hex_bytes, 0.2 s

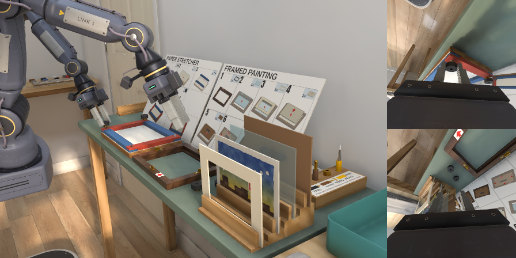R -43 256 866, 41 91 -11, 26 0 97, 42. L -354 380 1325, 41 88 -23, 48 0 87, 27. Base. Camera 440, -2 31 95, 100 5 0

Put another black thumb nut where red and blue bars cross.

8008008008008008009EB80F8078188C080296FFEF800800800
